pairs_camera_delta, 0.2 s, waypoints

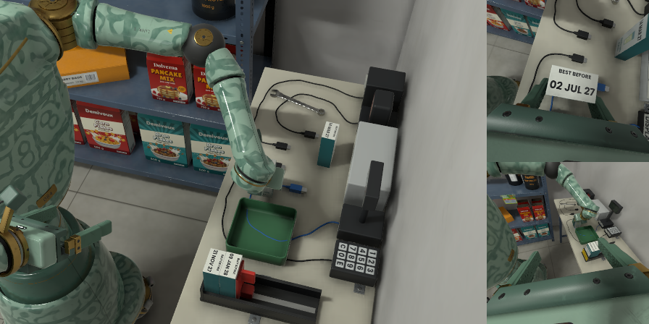R -271 95 904, 48 -22 85, 88 16 -45, 110. L 47 40 1348, 13 11 99, 97 18 -15, 71. Base. Camera 1124, 0 -63 -77

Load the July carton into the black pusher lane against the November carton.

R: position x=+0 y=+0 z=+0 | L: position x=+0 y=+1 z=+6 rotation rx=-0.1 ry=+0.2 rz=+0.0 | base forward=+0 left=+0 turn_left=+0.0
